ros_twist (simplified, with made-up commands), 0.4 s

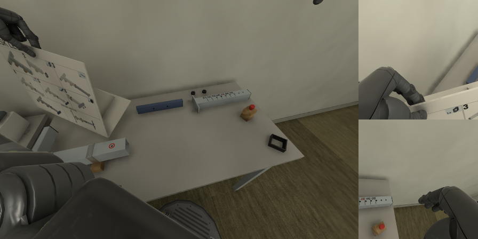R 569 -52 531, 0 0 -100, 100 0 0, 96, tips 15 -12 123, 21 106 124, 4 106 125, -13 107 122, -28 104 102. L 256 634 412, 2 -18 -98, -96 -26 3, 0, tips 14 -40 124, 21 -51 126, 7 -54 125, -10 -43 56, -22 -41 51. Base. Head 27 47. Camera 85 39 571, 57 30 -76, 45 -89 -2

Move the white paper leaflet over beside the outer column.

right_twist: {linear: {x: 0.000, y: 0.000, z: 0.000}, angular: {x: 0.00, y: 0.00, z: 0.00}}
right_gripper: {position: 0.096}
right_thumb: {thumb_x: 0.000, thumb_y: 0.000, thumb_z: 0.000}
right_index: {index_x: 0.000, index_y: 0.000, index_z: 0.000}
right_middle: {middle_x: 0.000, middle_y: 0.000, middle_z: 0.000}
right_ring: {ring_x: 0.000, ring_y: 0.000, ring_z: 0.000}
right_little: {little_x: 0.000, little_y: 0.000, little_z: 0.000}
left_twist: {linear: {x: 0.007, y: -0.001, z: -0.023}, angular: {x: -0.04, y: -0.02, z: 0.15}}
left_gripper: {position: 0.000}
left_thumb: {thumb_x: 0.000, thumb_y: 0.000, thumb_z: 0.000}
left_index: {index_x: 0.000, index_y: 0.000, index_z: 0.000}
left_middle: {middle_x: 0.000, middle_y: 0.000, middle_z: 0.000}
left_ring: {ring_x: 0.000, ring_y: 0.000, ring_z: 0.000}
left_little: {little_x: 0.000, little_y: 0.000, little_z: 0.000}
cmd_vel: {linear: {x: 0.000, y: 0.000}, angular: {z: 0.000}}
head: {pan: 0.00, tilt: 0.00}
